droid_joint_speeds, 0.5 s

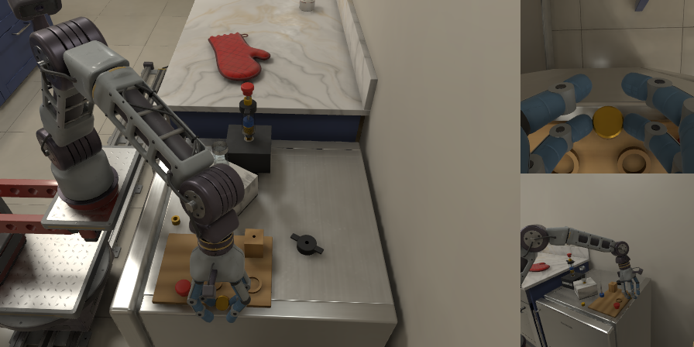R joints 41 30 82 -12 58 145, 786 -464 56, 2 -26 -97, -100 0 -2, 22, tips 18 -19 147, 18 19 147, -18 20 147, -18 -20 147. Torso joints 222. Base. Camera 872 -805 746, -3 71 -70, 100 4 0

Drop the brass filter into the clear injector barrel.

[-0.13, -0.56, 0.35, 0.12, -0.29, -0.53, 0.83, 0.000, 0.000, 0.000, 0.000, 0.000, 0.000, 0.000, -0.002, 0.000, 0.000, 0.002, -0.002, 0.000, 0.000, 0.000, 0.000]
